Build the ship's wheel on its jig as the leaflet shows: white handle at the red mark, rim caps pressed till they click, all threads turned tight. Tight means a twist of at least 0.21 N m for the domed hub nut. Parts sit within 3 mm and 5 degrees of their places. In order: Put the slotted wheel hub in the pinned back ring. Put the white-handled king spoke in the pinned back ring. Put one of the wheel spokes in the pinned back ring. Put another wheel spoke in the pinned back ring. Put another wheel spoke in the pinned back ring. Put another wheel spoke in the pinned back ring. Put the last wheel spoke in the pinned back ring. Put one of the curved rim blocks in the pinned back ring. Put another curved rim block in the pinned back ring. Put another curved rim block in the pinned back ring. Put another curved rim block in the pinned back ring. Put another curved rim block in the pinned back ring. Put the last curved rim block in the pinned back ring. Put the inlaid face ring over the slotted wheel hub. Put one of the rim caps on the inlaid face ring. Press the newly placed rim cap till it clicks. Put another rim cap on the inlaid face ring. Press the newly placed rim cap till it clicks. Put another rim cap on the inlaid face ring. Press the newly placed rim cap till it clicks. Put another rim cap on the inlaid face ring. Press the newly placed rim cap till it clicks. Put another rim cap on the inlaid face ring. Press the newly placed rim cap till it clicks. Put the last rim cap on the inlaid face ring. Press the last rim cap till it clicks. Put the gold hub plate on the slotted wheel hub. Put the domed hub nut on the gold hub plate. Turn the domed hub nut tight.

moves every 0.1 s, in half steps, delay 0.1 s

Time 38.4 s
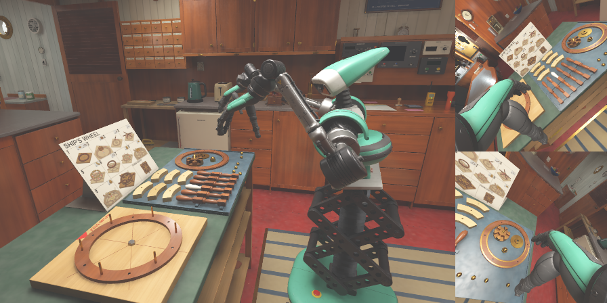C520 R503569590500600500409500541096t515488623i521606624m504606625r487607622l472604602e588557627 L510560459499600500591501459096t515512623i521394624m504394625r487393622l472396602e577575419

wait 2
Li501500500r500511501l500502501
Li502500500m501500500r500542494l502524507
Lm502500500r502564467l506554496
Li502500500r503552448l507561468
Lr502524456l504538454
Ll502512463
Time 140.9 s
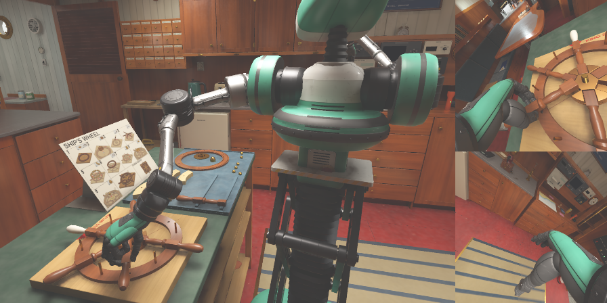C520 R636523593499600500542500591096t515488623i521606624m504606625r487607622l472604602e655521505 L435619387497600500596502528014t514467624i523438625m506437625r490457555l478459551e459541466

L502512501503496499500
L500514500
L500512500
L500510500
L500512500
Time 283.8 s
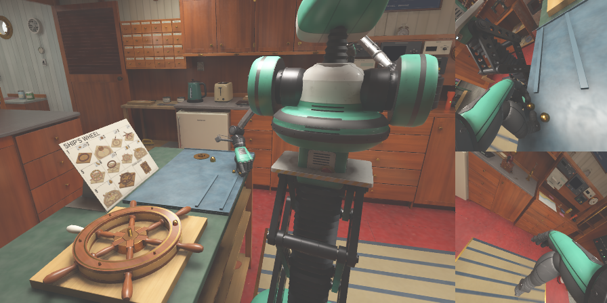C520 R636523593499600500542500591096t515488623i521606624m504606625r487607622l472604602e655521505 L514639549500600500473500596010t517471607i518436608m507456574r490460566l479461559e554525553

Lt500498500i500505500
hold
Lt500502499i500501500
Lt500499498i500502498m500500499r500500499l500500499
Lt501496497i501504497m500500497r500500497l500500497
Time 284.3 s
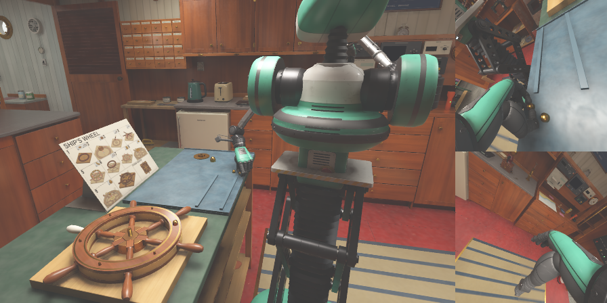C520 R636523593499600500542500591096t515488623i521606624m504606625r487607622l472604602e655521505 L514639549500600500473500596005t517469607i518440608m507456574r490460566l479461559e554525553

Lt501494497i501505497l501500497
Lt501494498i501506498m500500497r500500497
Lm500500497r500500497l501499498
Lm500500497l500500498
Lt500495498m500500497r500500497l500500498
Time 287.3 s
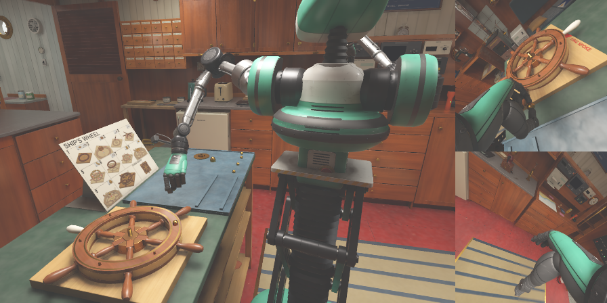C520 R636523593499600500542500591096t515488623i521606624m504606625r487607622l472604602e655521505 L448617468502600502518497598004t518467606i518441608m507455563r490457556l478459551e485509540

L446500430499508502500e441508441
L458510449
L473520466499502502500
L485516483
hold
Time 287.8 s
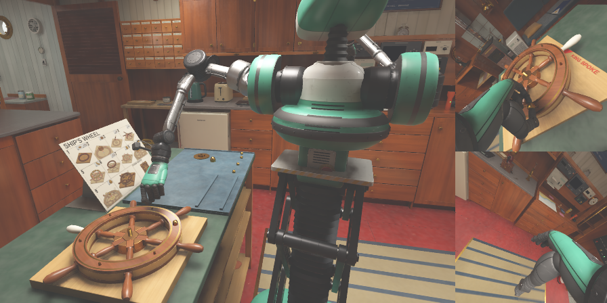C520 R636523593499600500542500591096t515488623i521606624m504606625r487607622l472604602e655521505 L435618451502600502523498597004t518467606i518441608m507455563r490457556l478459551e471512526

L500500500
hold
hold
hold
hold
Lt499496498
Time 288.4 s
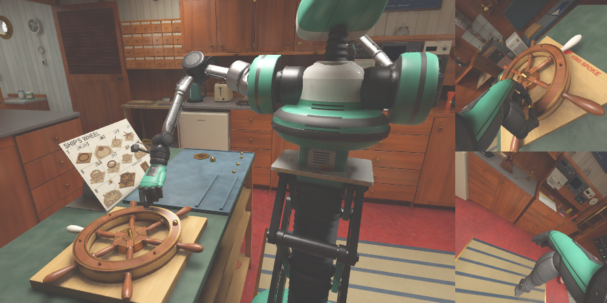C520 R636523593499600500542500591096t515488623i521606624m504606625r487607622l472604602e655521505 L434619450502600502523498597004t518467606i518441608m507455563r490457556l478459551e470512525

hold
hold
L498502506497500501500
L499508508496500500500
L500510504
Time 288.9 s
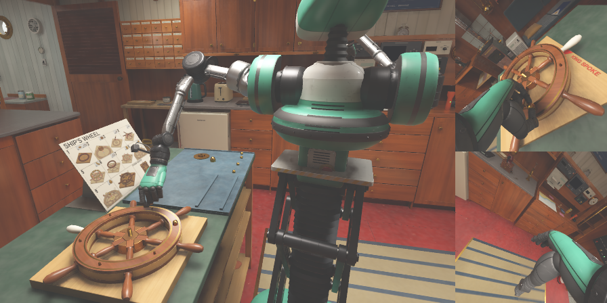C520 R636523593499600500542500591096t515488623i521606624m504606625r487607622l472604602e655521505 L434619451502600501523499597004t517467606i518441608m507455563r490457556l478459551e470513526

L500510500498500499500
L501508498
L501504496
L503504497
L501504496
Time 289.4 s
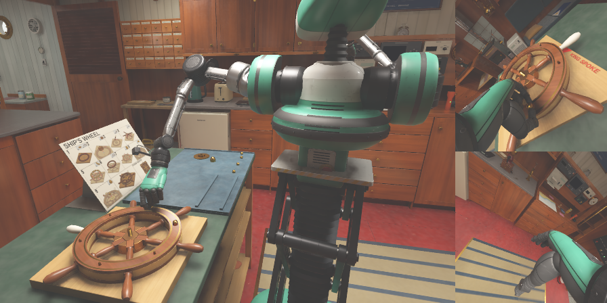C520 R636523593499600500542500591096t515488623i521606624m504606625r487607622l472604602e655521505 L434622451502600499523500597004t517467606i518441608m507455563r490457556l478459551e470515527

L501504496
L501504496
L503504499
L501504498
L500504500
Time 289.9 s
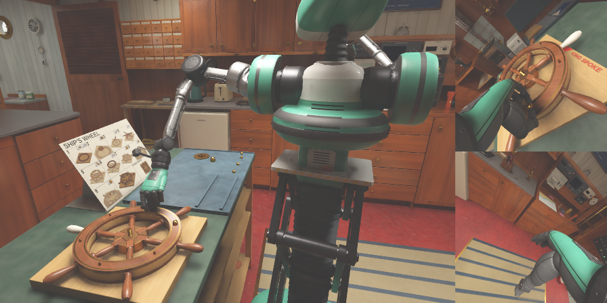C520 R636523593499600500542500591096t515488623i521606624m504606625r487607622l472604602e655521505 L435623450502600499523500597004t517467606i518441608m507455563r490457556l478459551e470515526

L499504502
hold
hold
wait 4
Lt500498500i501504498
Lt500501500i500501500
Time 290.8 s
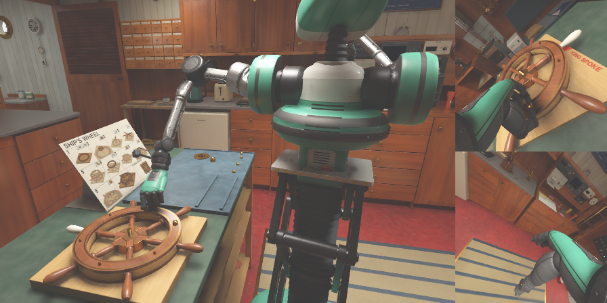C520 R636523593499600500542500591096t515488623i521606624m504606625r487607622l472604602e655521505 L434624450502600499523500597004t517467606i518441608m507455563r490457556l478459551e469516526

Li500499500
Lt500502500i500498500
Lt500502500i500497500
Lt500503500i500497500
Lt500505501i499494500m500501504r500500503l500501502
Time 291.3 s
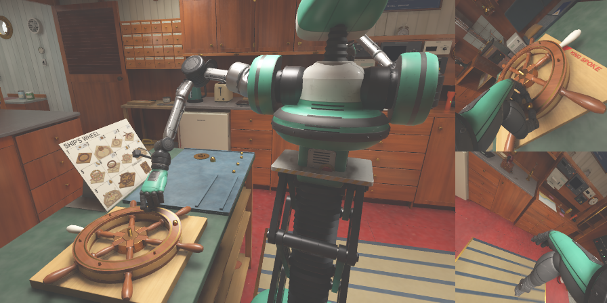C520 R636523593499600500542500591096t515488623i521606624m504606625r487607622l472604602e655521505 L434624451502600499523500597007t517469606i518439608m507455563r490457556l478459551e470516526

Lt500503500m500501506r500501504l500502505
Lt500502500m499500507r500502507
Lm499500506
Lm500500506r500500503l501500502
Lr500500502
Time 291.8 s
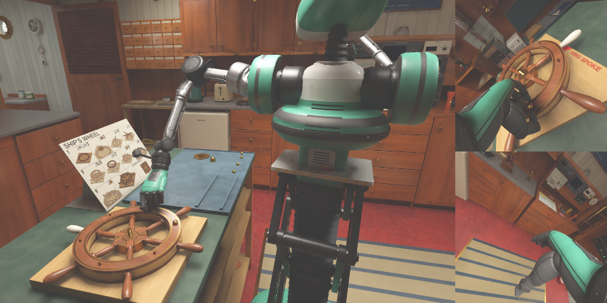C520 R636523593499600500542500591096t515488623i521606624m504606625r487607622l472604602e655521505 L434624451502600499523500597014t517473606i517433608m506456570r490459562l478461556e470516526

Lr500500502l500500502
Lm500500501l500500502
L501496498r500500502
L501488498
L502482501
